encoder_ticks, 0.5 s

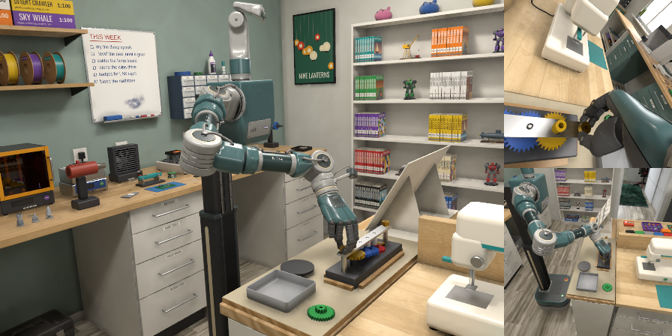R joints 62 55 -84 108 32 -79 92, 541 -229 115, -2 0 -100, 86 -50 -1, 13, tips 16 33 124, 24 60 125, 6 61 124, -10 40 60, -21 40 54. Torso joints 839. Base. Camera 991 -1192 550, -60 78 -20, 80 60 -5
2753,2670,1091,3278,2414,1153,3097,13,16,33,124,24,60,125,6,61,124,-10,40,60,-21,40,54,839,0,0,2048

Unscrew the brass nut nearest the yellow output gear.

2888,2779,921,3225,2690,1633,2432,0,17,51,117,22,51,122,6,54,121,-10,41,57,-21,41,52,840,0,0,2048
